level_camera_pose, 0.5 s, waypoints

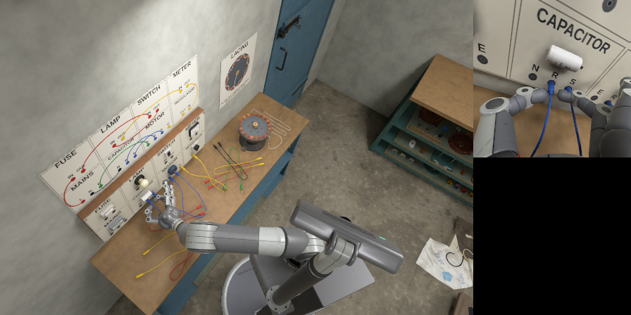R -311 1439 620, -75 16 64, 56 -34 75, 16, tips 0 -21 158, 30 123 159, 0 19 160, -30 122 160. Base. Camera 2381, 6 85 53, 100 -7 0
R422860405425516564556466575016t500500500i500500500m500500500r500500500 B500500500

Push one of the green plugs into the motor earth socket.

R430857399424519562554466577016i500502498r500503498
